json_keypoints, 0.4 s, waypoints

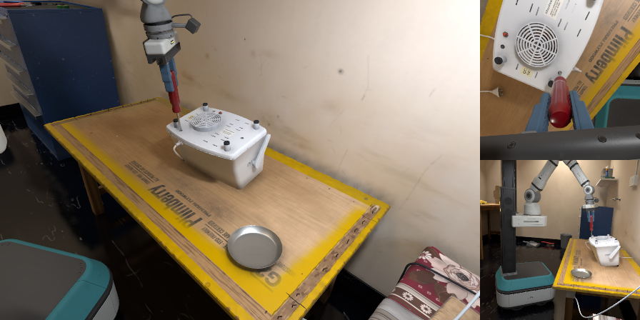R 426 -370 297, 12 -8 -99, -99 -10 -11, 25. Base. Camera -262 -711 528, 83 18 -52, 23 -97 4
{"arm": {"points": [411.6, -360.6, 415.7, 448.7, -367.5, 299.6, 403.8, -371.9, 294.3]}, "base": [0.0, 0.0, 0.000]}

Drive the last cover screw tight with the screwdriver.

{"arm": {"points": [412.2, -362.1, 411.6, 432.5, -377.7, 293.9, 419.8, -362.3, 291.4]}, "base": [-0.1, 0.0, 0.000]}
